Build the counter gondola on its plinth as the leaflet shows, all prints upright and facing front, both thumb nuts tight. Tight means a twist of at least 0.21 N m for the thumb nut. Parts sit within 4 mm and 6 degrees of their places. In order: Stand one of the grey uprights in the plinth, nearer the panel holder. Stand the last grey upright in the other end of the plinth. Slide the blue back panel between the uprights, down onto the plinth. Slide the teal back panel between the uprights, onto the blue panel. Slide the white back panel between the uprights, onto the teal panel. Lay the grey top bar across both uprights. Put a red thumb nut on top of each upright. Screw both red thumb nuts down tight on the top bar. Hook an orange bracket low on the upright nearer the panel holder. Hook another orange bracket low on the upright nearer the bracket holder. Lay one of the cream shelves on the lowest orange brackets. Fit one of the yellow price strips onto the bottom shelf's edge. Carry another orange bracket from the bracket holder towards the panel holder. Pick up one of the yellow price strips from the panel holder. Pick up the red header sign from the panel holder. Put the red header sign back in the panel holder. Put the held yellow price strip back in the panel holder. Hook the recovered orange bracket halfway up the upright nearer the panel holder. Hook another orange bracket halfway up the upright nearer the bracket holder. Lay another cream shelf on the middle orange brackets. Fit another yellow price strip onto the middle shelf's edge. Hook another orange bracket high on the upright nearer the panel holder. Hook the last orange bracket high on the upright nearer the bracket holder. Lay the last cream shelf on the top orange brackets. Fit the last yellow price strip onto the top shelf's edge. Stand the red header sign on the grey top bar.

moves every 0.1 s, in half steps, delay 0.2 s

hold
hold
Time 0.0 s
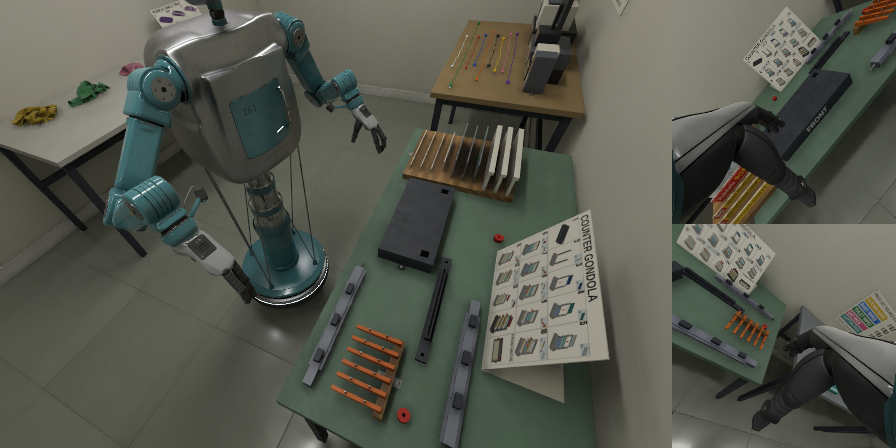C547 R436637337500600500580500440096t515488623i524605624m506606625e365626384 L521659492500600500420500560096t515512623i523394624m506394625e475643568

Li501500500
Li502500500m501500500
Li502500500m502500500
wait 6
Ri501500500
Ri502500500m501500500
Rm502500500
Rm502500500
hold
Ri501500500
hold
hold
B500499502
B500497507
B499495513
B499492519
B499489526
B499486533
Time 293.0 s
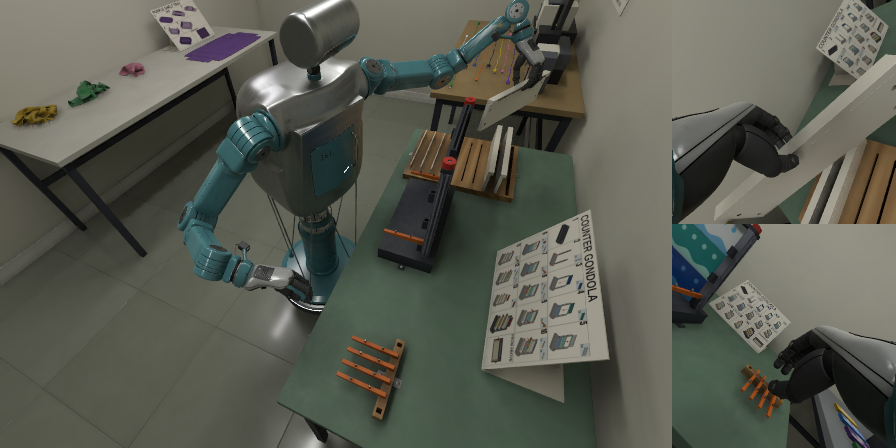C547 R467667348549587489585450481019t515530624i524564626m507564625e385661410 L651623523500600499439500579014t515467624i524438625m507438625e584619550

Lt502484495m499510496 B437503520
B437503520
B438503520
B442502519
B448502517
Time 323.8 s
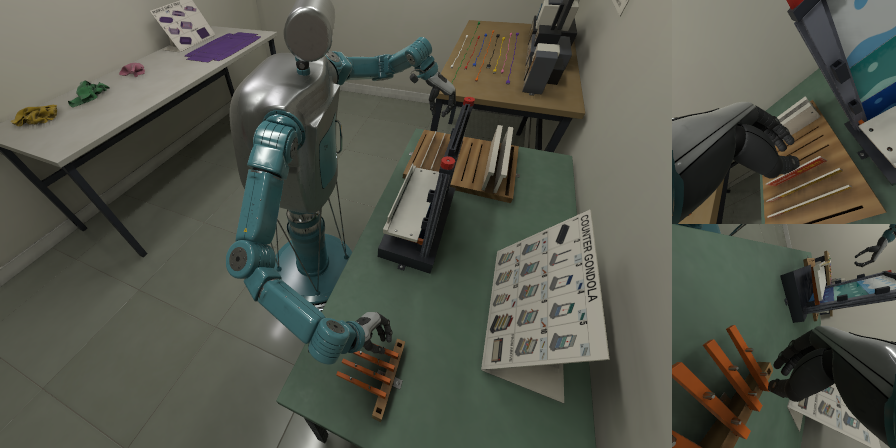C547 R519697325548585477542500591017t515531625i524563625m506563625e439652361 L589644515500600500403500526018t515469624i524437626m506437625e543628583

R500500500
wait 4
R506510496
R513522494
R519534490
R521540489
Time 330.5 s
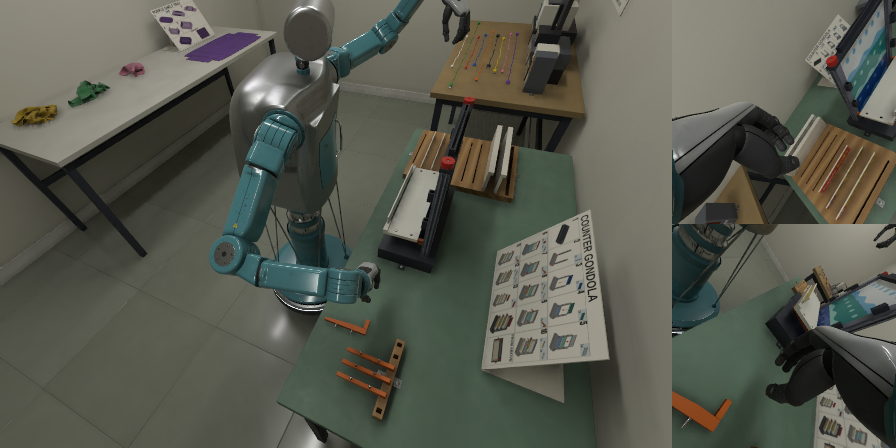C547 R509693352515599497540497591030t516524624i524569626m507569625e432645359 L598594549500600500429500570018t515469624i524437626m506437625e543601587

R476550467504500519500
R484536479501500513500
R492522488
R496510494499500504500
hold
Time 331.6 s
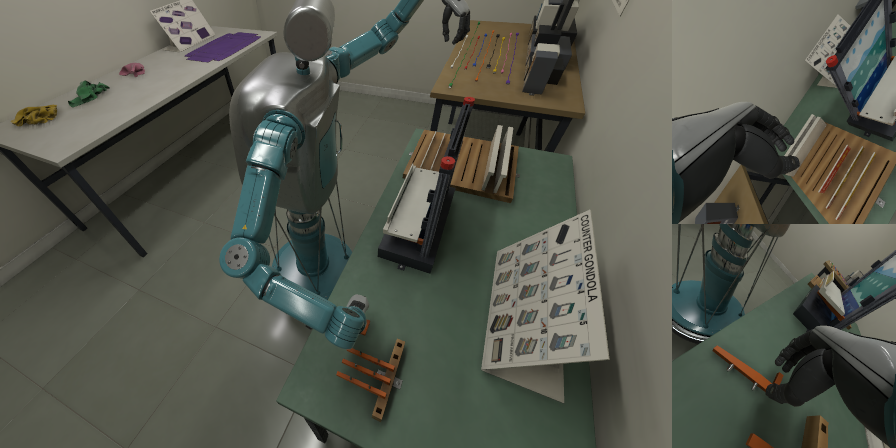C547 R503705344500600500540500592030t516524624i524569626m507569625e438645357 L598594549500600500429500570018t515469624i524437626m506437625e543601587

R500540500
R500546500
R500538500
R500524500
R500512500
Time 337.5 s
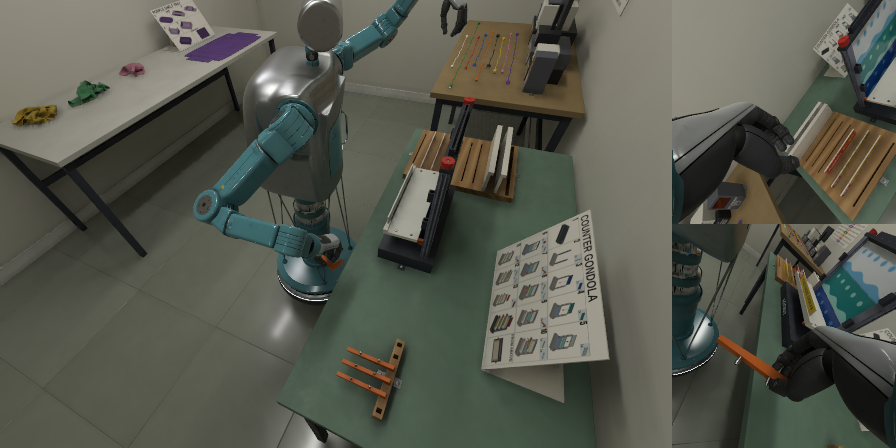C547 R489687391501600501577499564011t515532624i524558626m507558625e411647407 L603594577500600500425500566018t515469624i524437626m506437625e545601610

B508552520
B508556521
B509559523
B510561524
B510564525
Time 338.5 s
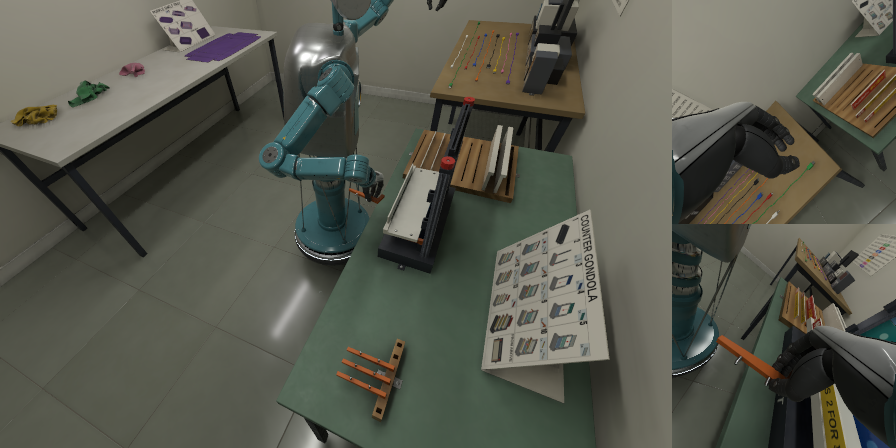C547 R529687465501600501564499577011t515532624i524558626m507558625e449647464 L606594670500600500414500551018t515469624i524437626m506437625e544601689

B511570528
B511570527
B510569527
B510567526
B510565525
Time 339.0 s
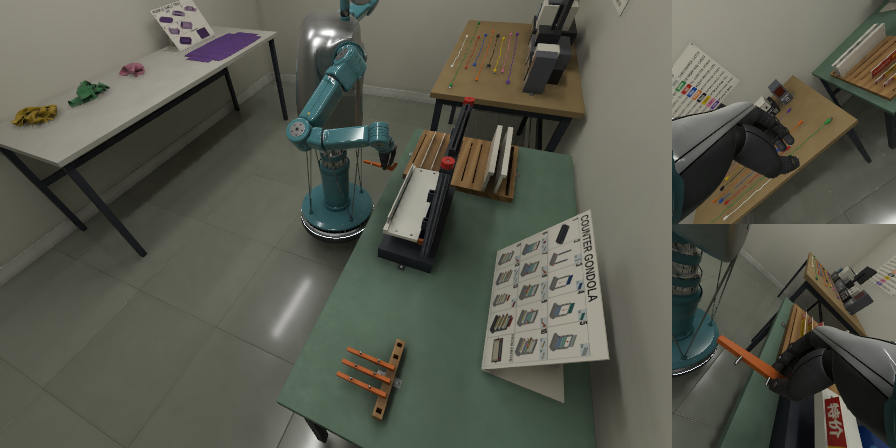C547 R544687506500600501556499583011t515532624i524558626m507558625e466647501 L601594717500600500410500543018t515469624i524437626m506437625e536601734

B510563524
B509560523
B509556522
B508552521
B508548519
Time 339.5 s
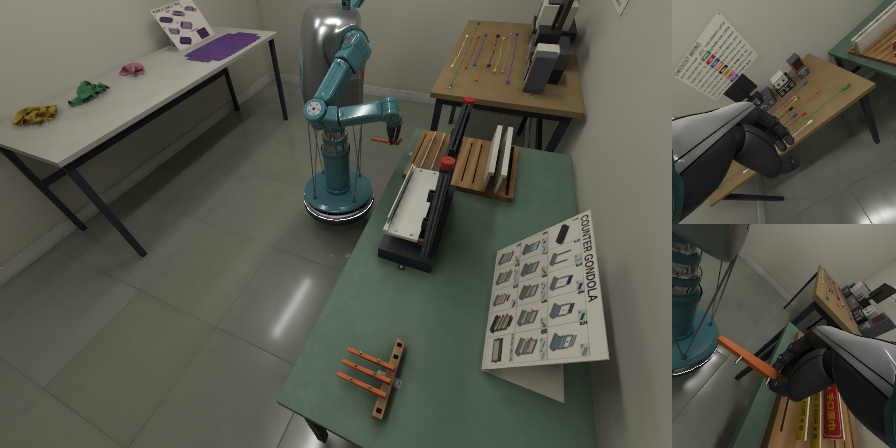C547 R555686550501600501547499588011t515532624i524558626m507558625e477647535 L591594766500600500406500533018t515469624i524437626m506437625e526601773

B507544517
B507539515
B506534513
B505529511
B504524509
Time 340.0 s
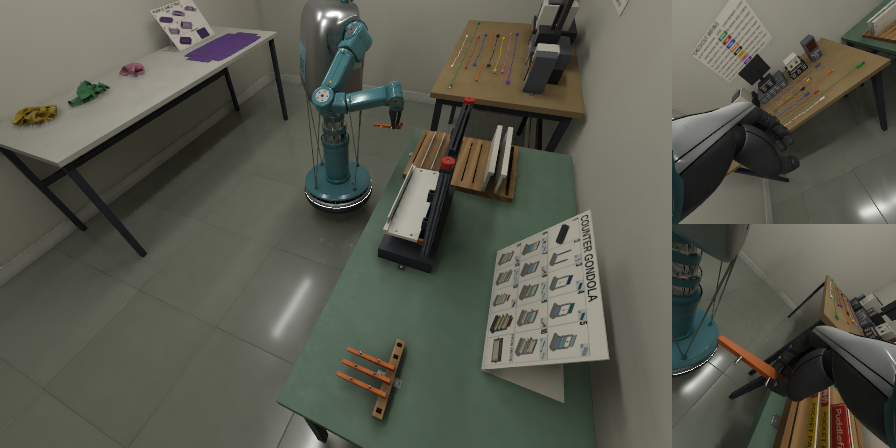C547 R560687575500600501542499591011t515532624i524558626m507558625e483647558 L583594792500600500404500528018t515469624i524437626m506437625e517601799

B503519507
B502513505
B501506503
hold
Rt503519494i498489496m499493497
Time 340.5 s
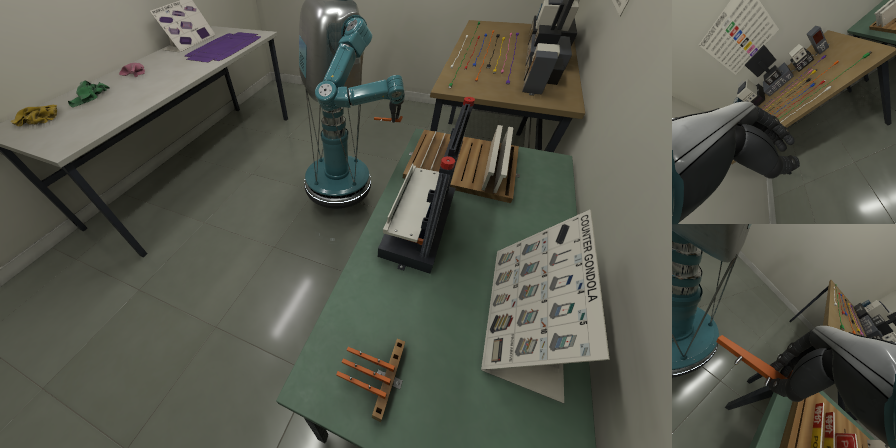C547 R561686586500600501540499592011t515532624i524558626m507558625e485647567 L579594804500600500403500526018t515469624i524437626m506437625e513601809

hold
hold
hold
Re507526515
Re515552534
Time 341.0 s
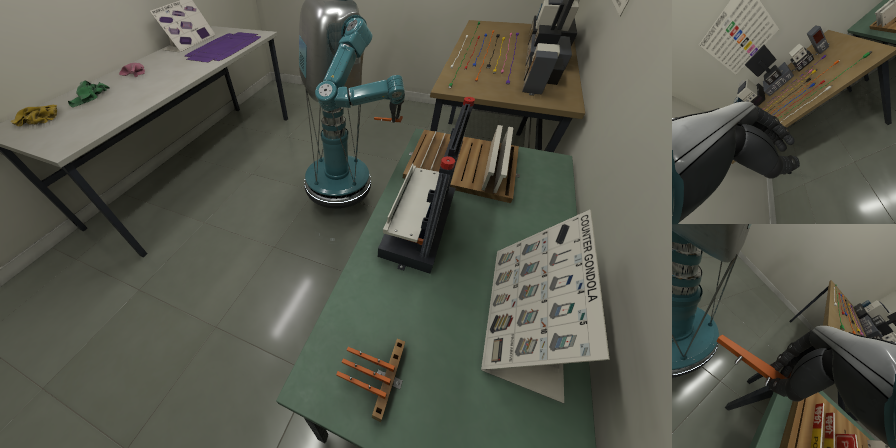C547 R561687586500600501540499592011t515532624i524558626m507558625e485647567 L579594804500600500403500526018t515469624i524437626m506437625e513601809

Re522564543
Re530564546
Re533560547
Re538556547
Re542552546
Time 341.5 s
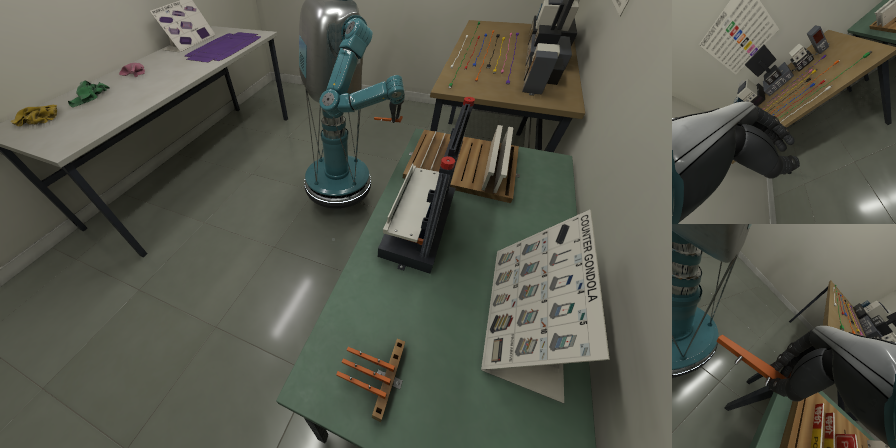C547 R561687586501600501540498592011t515532624i524558626m507558625e491663578 L579594804500600500403500526018t515469624i524437626m506437625e513601809

Re534536534
hold
hold
R502506494496502500500
R505512487490502498500e486490491
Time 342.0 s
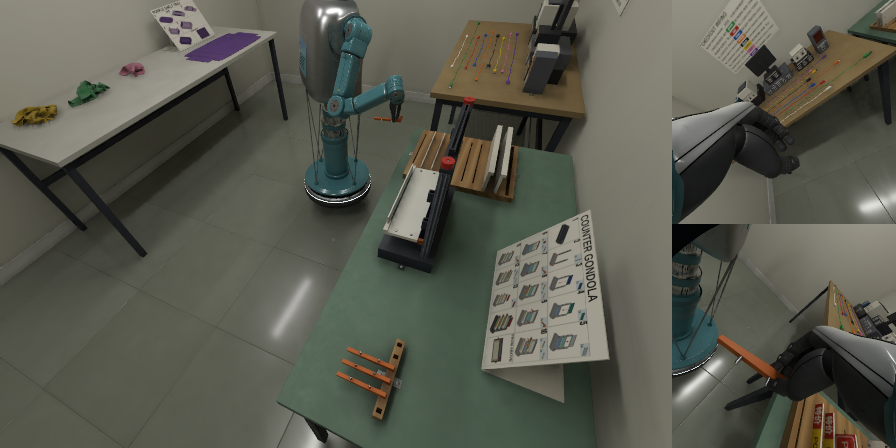C547 R561687586501600501540499592011t515532624i524558626m507558625e497670585 L579594804500600500403500526018t515469624i524437626m506437625e512601809

R510522478482504497500e471478480
R514532469474508494500e463466473
R518540460467510492500e461462472
R522542455464510493500e476472480
R526536448463510497500e496488488
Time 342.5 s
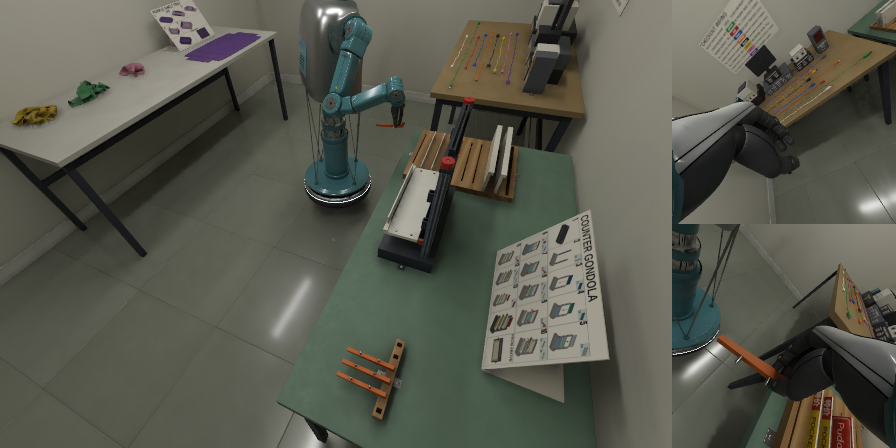C547 R565694578504598482545514588011t515532624i524558626m507558625e491664580 L579594804500600500403500526018t515469624i524437626m506437625e513601809

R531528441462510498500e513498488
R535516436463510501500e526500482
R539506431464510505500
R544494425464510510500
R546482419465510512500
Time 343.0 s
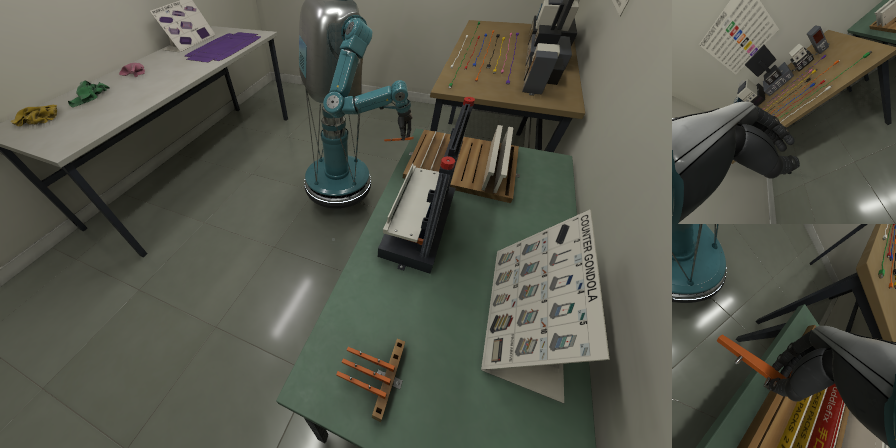C547 R574700561501587450553542574011t515532624i524558626m507558625e495662575 L579594804500600500403500526018t515469624i524437626m506437625e512600809

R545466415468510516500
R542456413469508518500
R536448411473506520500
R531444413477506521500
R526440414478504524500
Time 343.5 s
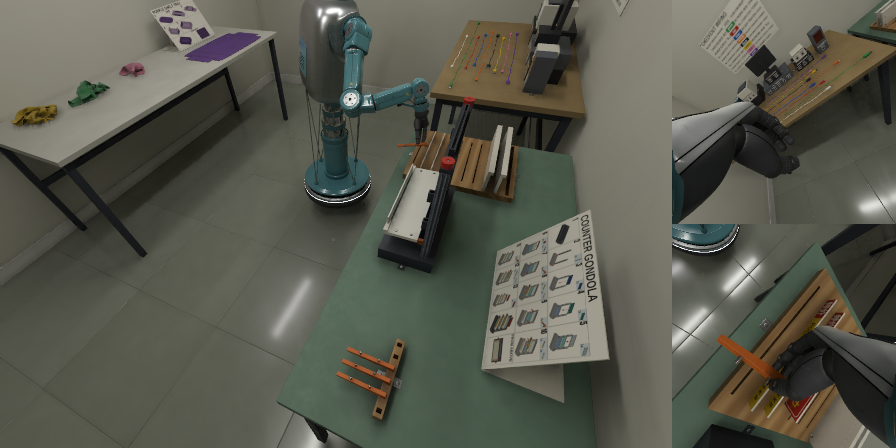C547 R585690537484568428549568554011t515532624i524558626m507558625e514652561 L579594804500600500403500526018t515469624i524437626m506437625e512600809

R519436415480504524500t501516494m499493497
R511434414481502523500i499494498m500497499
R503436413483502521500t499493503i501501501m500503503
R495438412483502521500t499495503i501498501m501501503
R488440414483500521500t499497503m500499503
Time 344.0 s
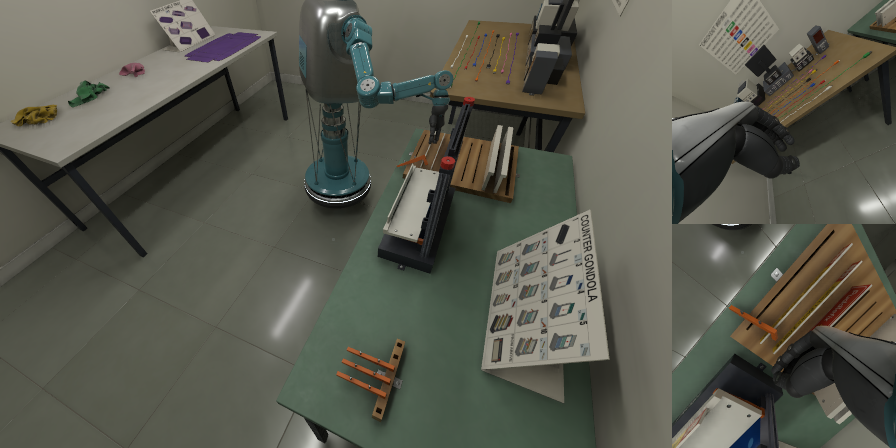C547 R589672514469549418534586539000t516543622i523552625m506552623e529636551 L579594804500600500403500526018t515469624i524437626m506437625e512600809

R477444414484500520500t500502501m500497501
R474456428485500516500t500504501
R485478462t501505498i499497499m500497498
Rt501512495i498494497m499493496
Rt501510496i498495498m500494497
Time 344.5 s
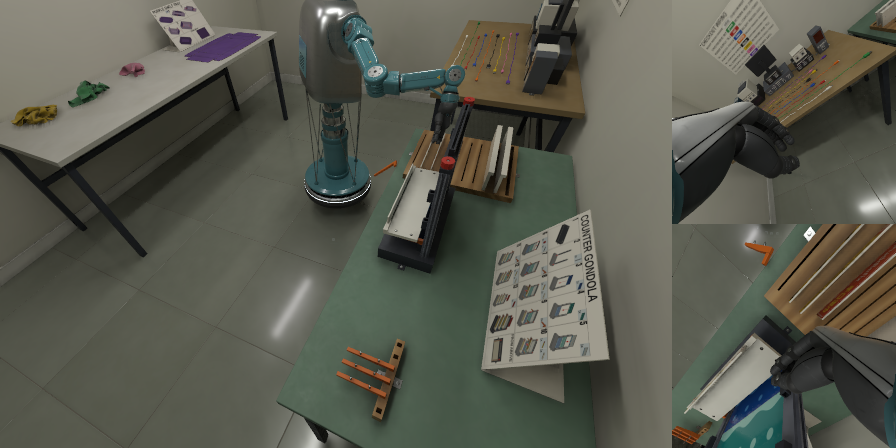C547 R584659495463534413521594527000t515541625i524551626m506551626e534626549 L579594804500600500403500526018t515469624i524437626m506437625e512601809

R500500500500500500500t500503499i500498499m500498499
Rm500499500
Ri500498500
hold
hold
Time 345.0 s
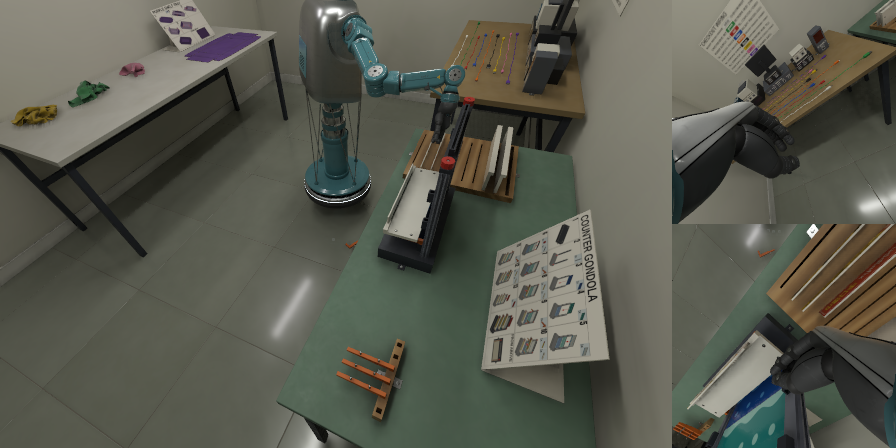C547 R584659494463533413521594527000t515542624i524550625m506550625e534626549 L579594804500600500403500526018t515469624i524437626m506437625e512600809

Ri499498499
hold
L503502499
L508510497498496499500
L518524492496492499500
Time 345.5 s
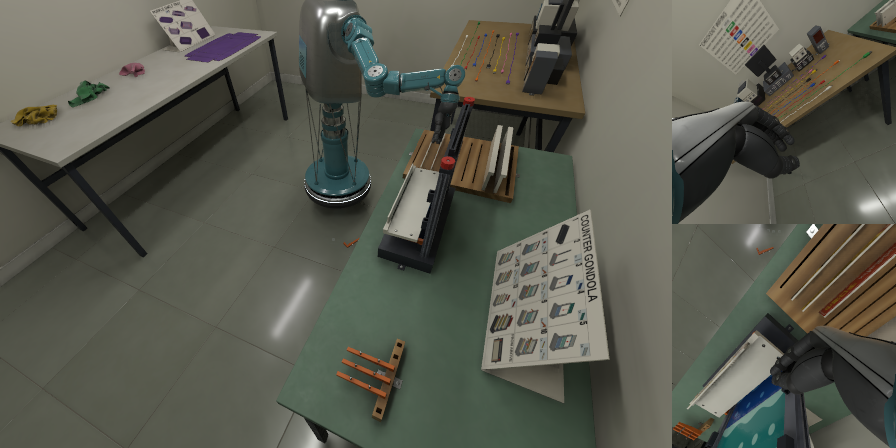C547 R584659495463533413521594527000t515542624i524550625m506550625e534626549 L579594804500600500403500526018t515469624i524437626m506437625e512601809

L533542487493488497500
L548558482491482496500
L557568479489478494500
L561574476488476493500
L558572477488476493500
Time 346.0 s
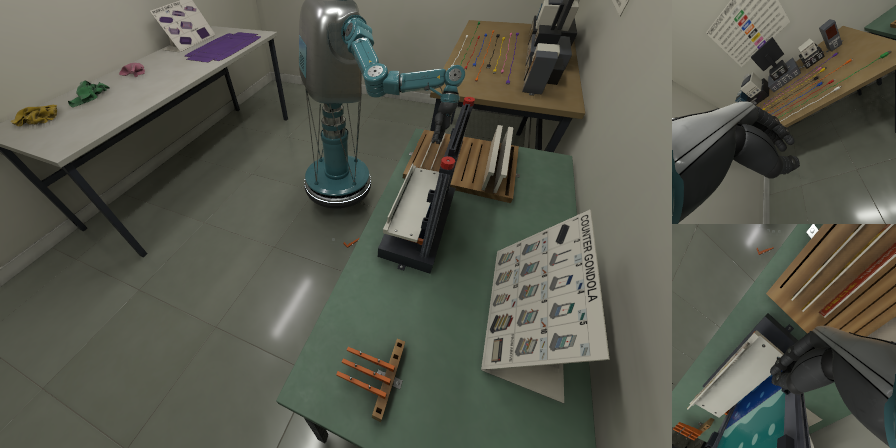C547 R584659495463534413521594527000t515542624i524550625m506550625e534626549 L590606800503600493401504512018t515469624i524437626m506437625e512607809

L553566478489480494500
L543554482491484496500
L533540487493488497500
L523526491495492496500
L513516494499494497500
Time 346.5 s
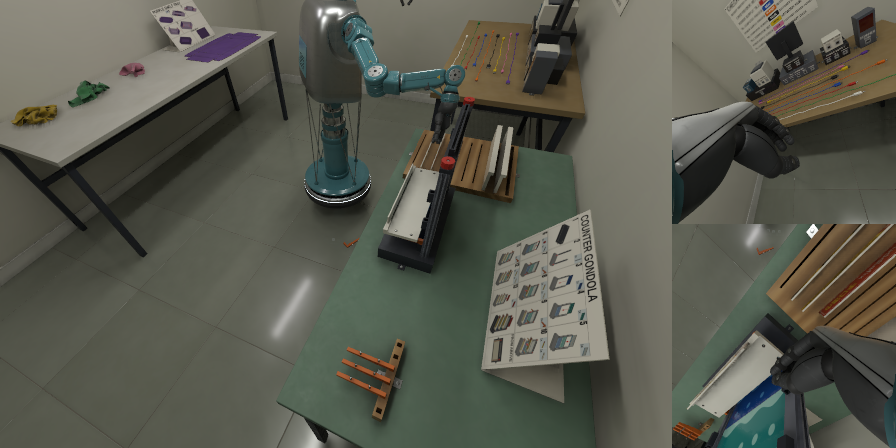C547 R584659495463534413521594527000t515542624i524550625m506550625e534626549 L603622794509598485401509494018t515469624i524437626m506437625e514616808

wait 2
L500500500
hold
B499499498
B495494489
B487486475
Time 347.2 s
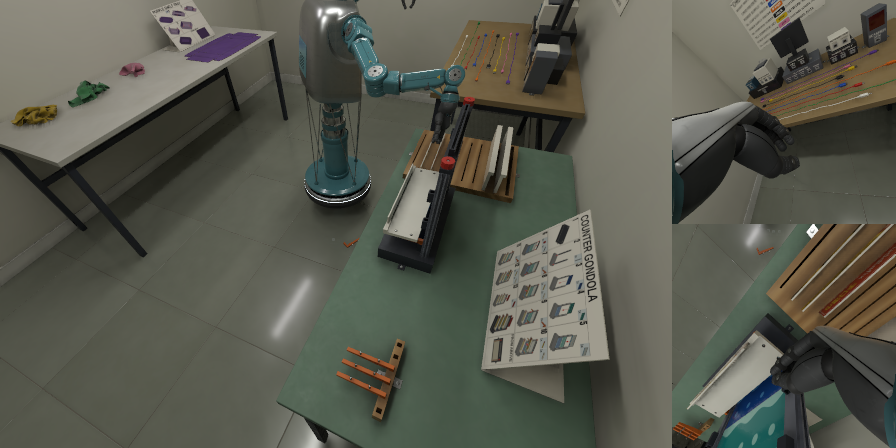C547 R584659494463533413521594527000t515542624i524550625m506550625e534626549 L605624793511598485401509492018t515469624i524437626m506437625e515617808

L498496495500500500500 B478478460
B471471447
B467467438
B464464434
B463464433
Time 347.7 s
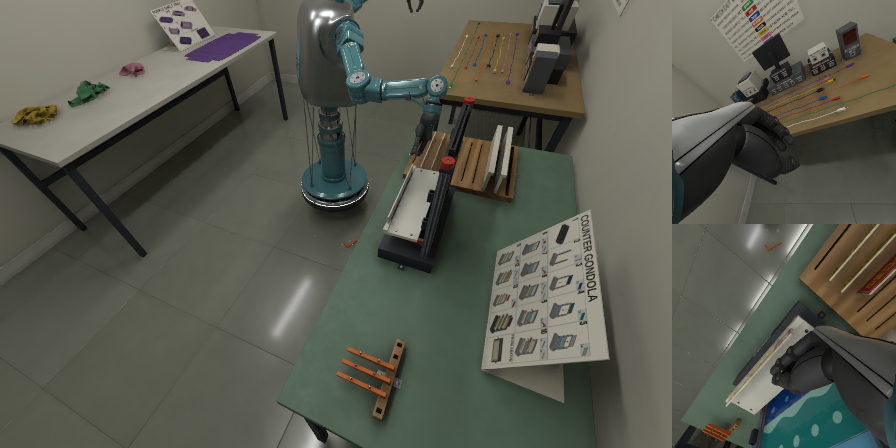C547 R550659469451534420525594524000t515542624i524550625m506550625e503626527 L612624762508598483401509506018t515469624i524437626m506437625e527617786

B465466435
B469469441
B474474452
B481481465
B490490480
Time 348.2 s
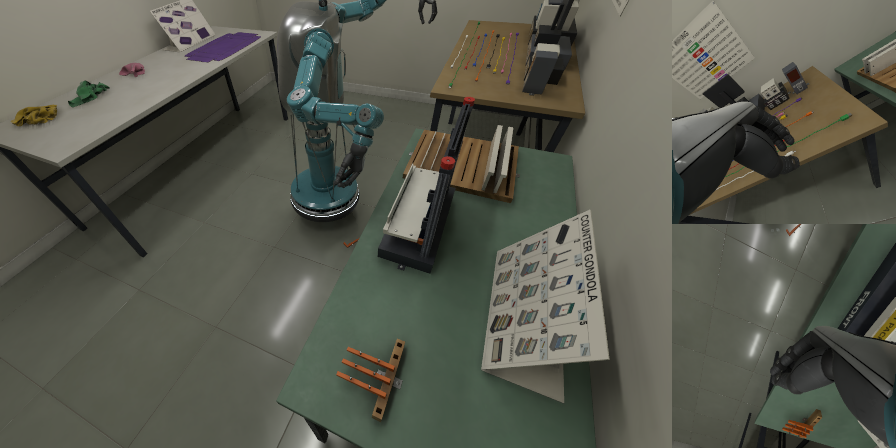C547 R483660437433534434530594518000t515542624i524550625m506550625e453626506 L615623706504598482405509530018t515469624i524437626m506437625e538617752

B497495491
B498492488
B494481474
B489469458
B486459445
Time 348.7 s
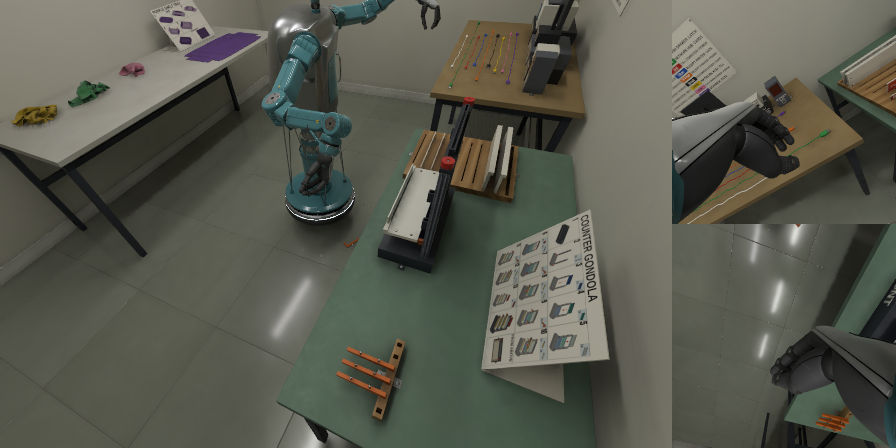C547 R459658430427533440531594514000t515542624i524550625m506550625e439626501 L615624686502598481408509538018t515469624i524437626m506437625e541617740

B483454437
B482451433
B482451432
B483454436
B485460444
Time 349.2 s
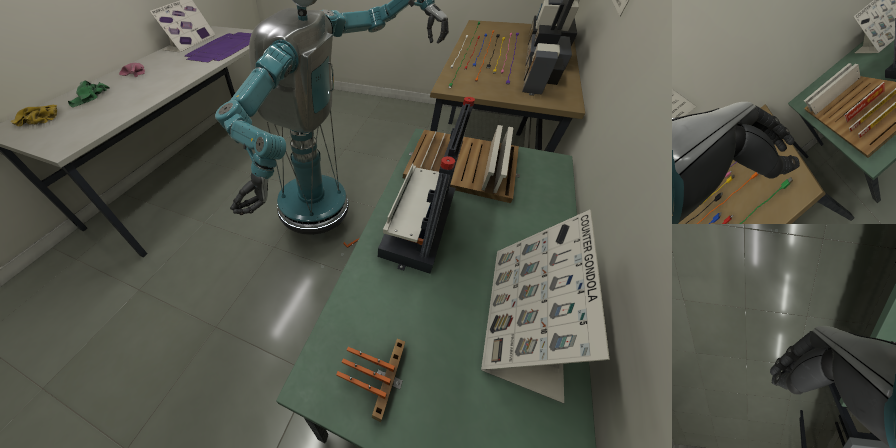C547 R400659414416534457534594507000t515542624i524550625m506550625e391626487 L608624630498598481419509557018t515469624i524437626m506437625e548617694

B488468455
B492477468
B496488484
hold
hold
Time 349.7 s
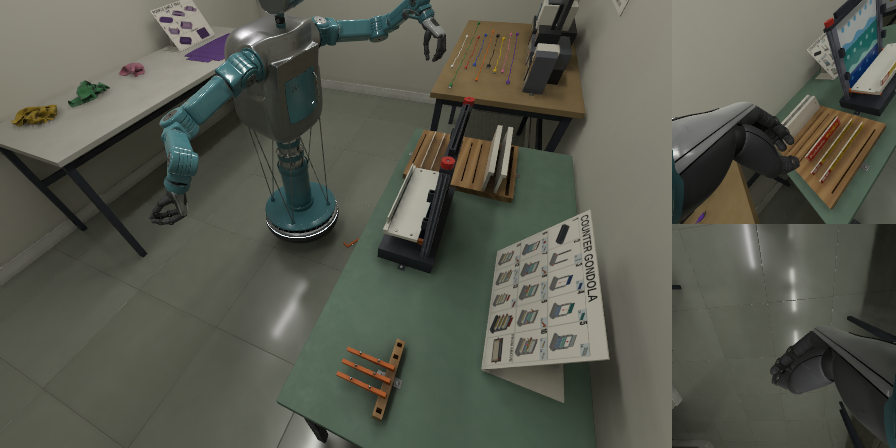C547 R350660410410534473535594502000t515542624i524550625m506550625e360626484 L592623586495598483430509571018t515469624i524437626m506437625e547617665

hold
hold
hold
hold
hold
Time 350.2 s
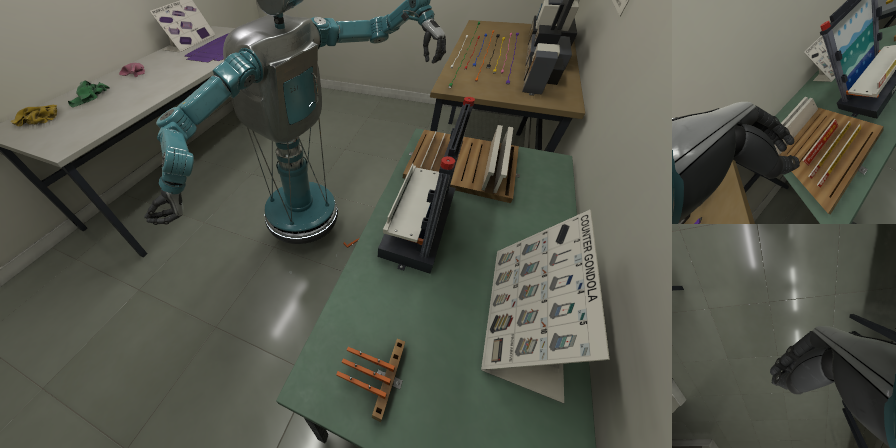C547 R351659411410534473534594501000t515542624i524550625m506550625e361626484 L593623587495598482430509571018t515469624i524437626m506437625e547617665

R500504500 L500504500
R500514500e504520500 L501514498e504520495
R500526500e507540498 L503528499e505540491
R503536499e509552499 L503540497e508552490
R503546499e509554499 L501548498502500501500e508554497
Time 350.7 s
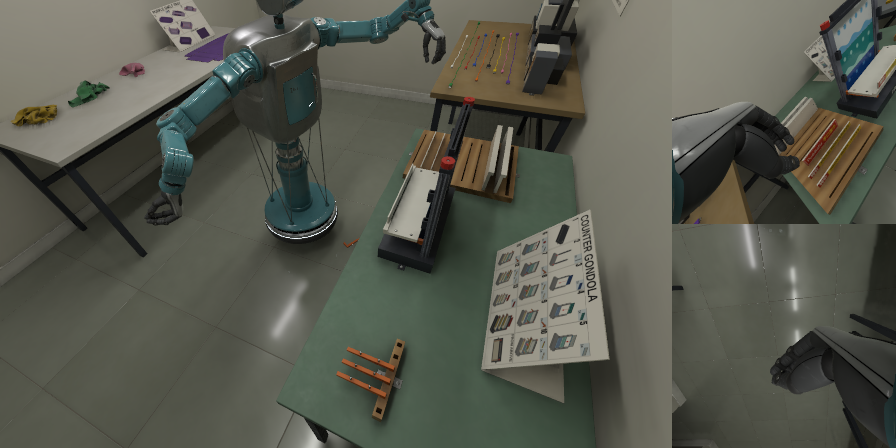C547 R351662411410534473534594501000t515542624i524550625m506550625e361630484 L594627587495598482430509571018t515469624i524437626m506437625e547621665

R500554500501500503500e509558499 L500554500e507556498
R500548500e509556499 L500548500e507554498
R500540500e506552500 L501542498e507550498
R500540500e506548500 L500540500e509546499
R500544500e506550500 L500544500e509548499
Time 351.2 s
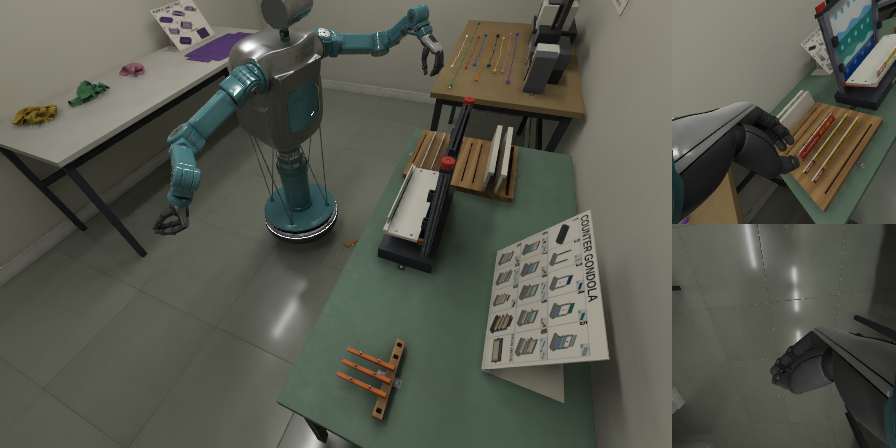C547 R351675410410533473534594502000t515542624i524550625m506550625e363645484 L594640587495598483430509571018t515469624i524437626m506437625e549635664

R500542500e506552500 L502544501e509550499
R500542500e506552500 L500544500e509550499
R500542500e508552501 L500542500e509548499
R500542500e508548501 L500540500e509546499
R501536498e507544498 L500536500e509542499
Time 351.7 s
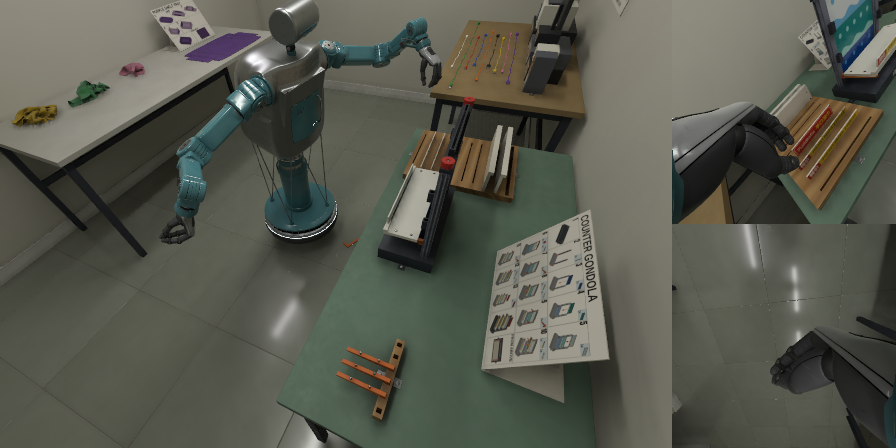C547 R351685410409533473534594502000t515542624i524550625m506550625e365659484 L594651587495598483430509571018t515469624i524437626m506437625e551648664

R500538500e506546500 L500538500e509542499
R500540500e506548500 L500538500e508544501
R500540500e506548500 L497538501e508544501
R500538500e506548500 L497536501e508544501
R497534501e506548500 L499532502e511542500
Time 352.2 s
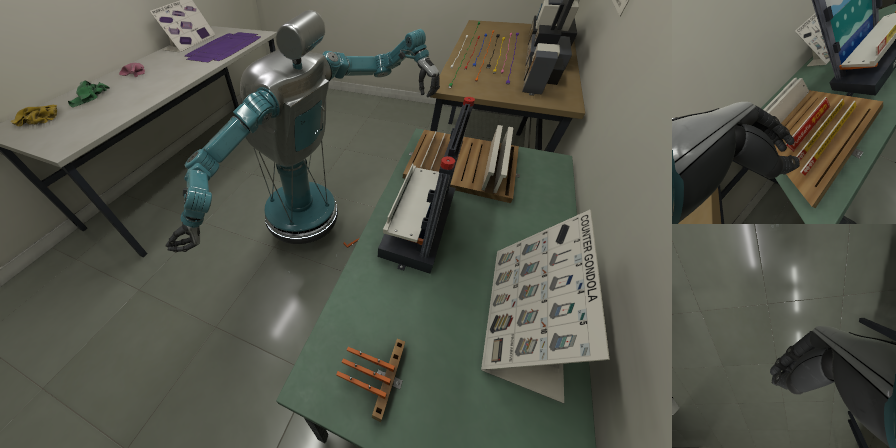C547 R351697410409533473534594502000t515542624i524550625m506550625e367671484 L594662587495598483430509571018t515469624i524437626m506437625e554660664

R497526501499500497500e506542500 L499522502e512536496
Re504524500 L497508501498500499500e508522497
hold
hold
hold
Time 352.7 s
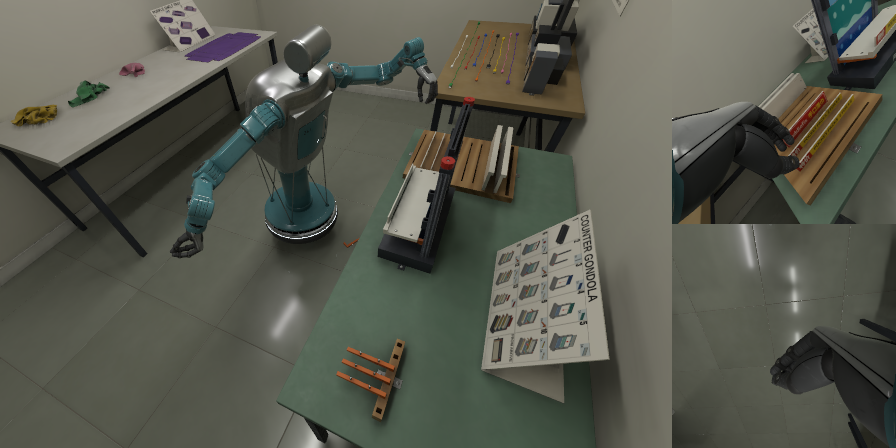C547 R351702410410534473535594501000t515542624i524550625m506550625e368680485 L593666587495598482430510571018t515469624i524437626m506437625e556668664

hold
L504510491499498502500
L505518481497494501500
L512536462494488504500
L519550445492482505500
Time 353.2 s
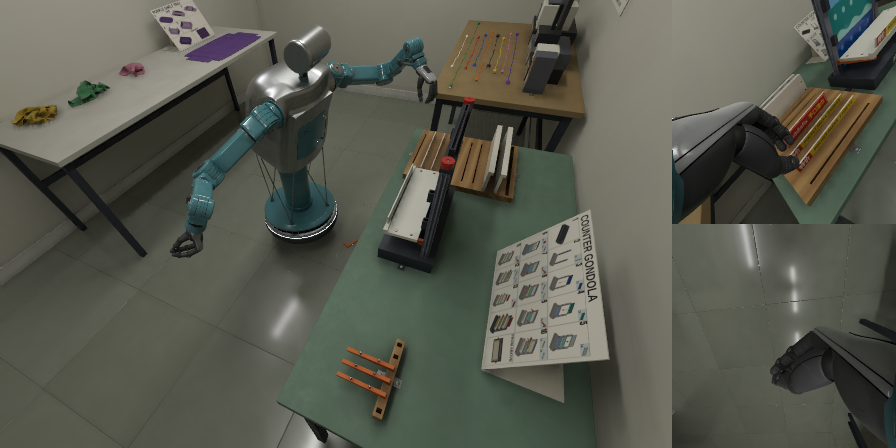C547 R351702410410534473535594501000t515542624i524550625m506550625e368680485 L594667586495598481429509570018t515469624i524437626m506437625e556669663

L522560431489478506500
L521566427487476506500
L521572433488476504500
L517572444488478504500
L511566461490482503500
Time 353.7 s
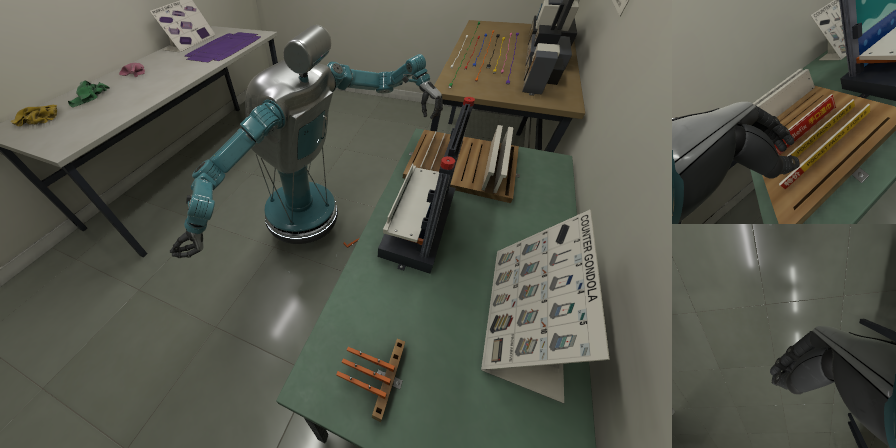C547 R351702410410534473535594501000t515542624i524550625m506550625e368680485 L599682570494596472417511555018t515469624i524437626m506437625e557679653

L507556475493486502500
L506538485495492502500
L504524491497494501500
hold
L498504499
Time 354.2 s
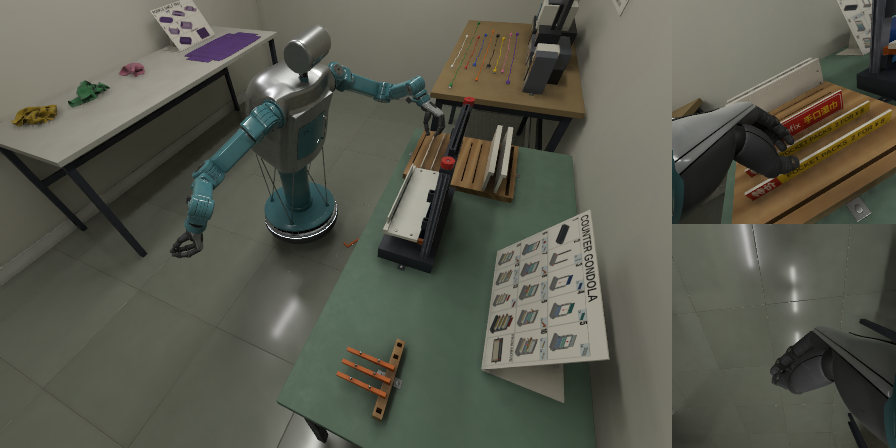C547 R351702410410534473535594501000t515542624i524550625m506550625e368680485 L602696561495593464410512543018t515469624i524437626m506437625e554686649

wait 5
L502500501
hold
hold
hold
L500514500
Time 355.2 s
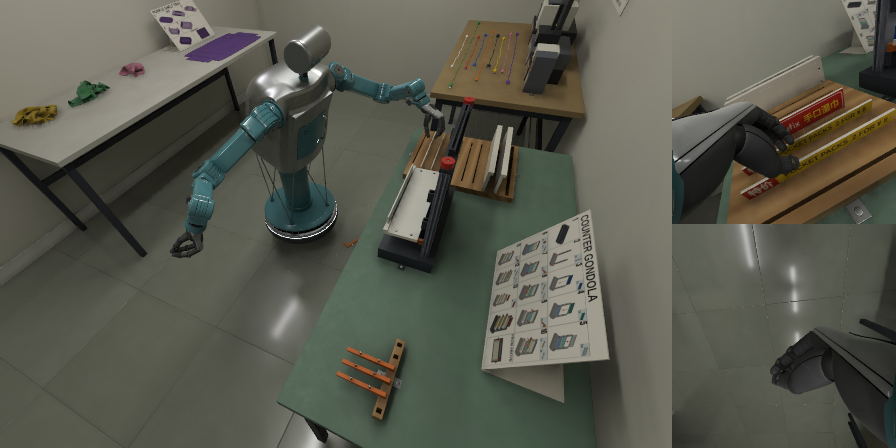C547 R351702410410534473535594501000t515542624i524550625m506550625e368680485 L602697561496593464410512542018t515469624i524437626m506437625e554686649

L501528498
L501540498
L501546498
L500540500499502502500
L500526500
